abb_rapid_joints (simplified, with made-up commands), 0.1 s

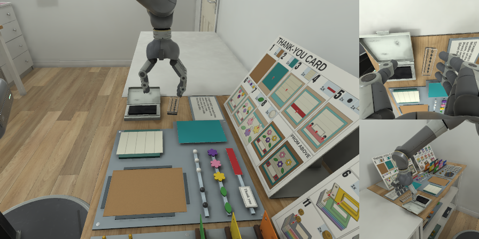R joints -9 34 -6 92 -18 64 15, 645 28 66, -1 -7 -100, 89 -46 2, 100, tips 0 -67 176, 30 57 178, 0 56 178, -30 57 178. Torso joints 685. Base. Camera 373 -653 436, 36 73 -57, 90 -43 2
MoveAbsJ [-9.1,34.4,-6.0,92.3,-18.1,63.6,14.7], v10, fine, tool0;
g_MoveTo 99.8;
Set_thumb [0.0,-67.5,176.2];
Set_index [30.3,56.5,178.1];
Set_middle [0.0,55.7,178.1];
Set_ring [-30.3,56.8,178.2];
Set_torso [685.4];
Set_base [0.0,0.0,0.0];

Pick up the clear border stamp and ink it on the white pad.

MoveAbsJ [-4.0,35.8,-5.4,90.8,-14.5,61.2,11.3], v300, fine, tool0;
g_MoveTo 80.8;
Set_thumb [0.0,-58.4,176.2];
Set_index [30.3,44.5,178.1];
Set_middle [0.0,43.7,178.1];
Set_ring [-30.3,44.8,178.2];
